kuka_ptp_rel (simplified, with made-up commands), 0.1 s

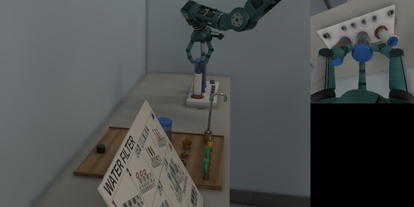R joints 19 39 62 -41 -107 -88, 520 -227 175, 0 0 -100, 53 85 0, 54, tips 0 -35 152, 31 18 152, -31 18 152. Torso joints 819. Base. Camera -17 1489 554, 38 -87 -31, -91 -41 1

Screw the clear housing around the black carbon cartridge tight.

PTP_REL {A1 0.44, A2 -2.63, A3 5.11, A4 2.28, A5 5.33, A6 -10.37}
GRIP(56.3)
